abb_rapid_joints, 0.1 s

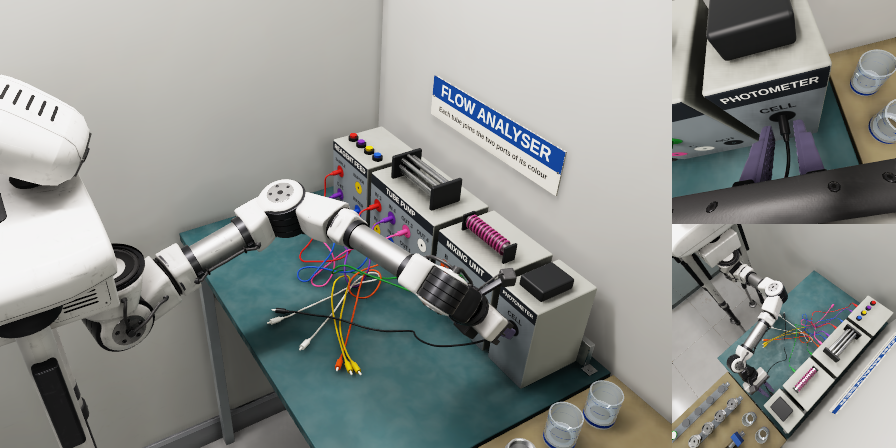R joints -9 106 92 86 118 80 -81, 862 -321 141, 70 1 -71, 0 -100 -1, 23. Torso joints 573. Base. Camera 150 -954 1028, 40 71 -58, 87 -49 0
MoveAbsJ [-9.0,105.6,92.3,86.0,118.2,80.2,-80.8], vmax, fine, tool0;
g_MoveTo 22.7;
Set_torso [573.4];
Set_base [0.0,0.0,0.0];

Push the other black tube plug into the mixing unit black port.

MoveAbsJ [-15.7,107.1,88.0,96.3,115.7,77.2,-76.0], vmax, fine, tool0;
Set_base [0.2,0.0,0.0];
